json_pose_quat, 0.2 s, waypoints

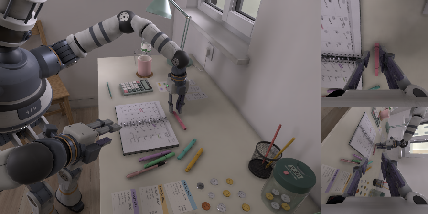R 513 -25 222, -13 88 -45, 10 47 88, 36. L 497 396 43, 0 -1 -100, 62 79 -1, 26. Camera 847 -333 635, -41 70 -59, 85 53 4
{"right": {"position": [0.513, -0.025, 0.222], "rotation": [0.081, -0.011, -0.852, -0.516], "gripper": 0.036}, "left": {"position": [0.497, 0.396, 0.043], "rotation": [0.002, 0.327, 0.945, -0.006], "gripper": 0.026}}

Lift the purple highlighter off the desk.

{"right": {"position": [0.512, -0.025, 0.222]}, "left": {"position": [0.497, 0.396, 0.042]}}
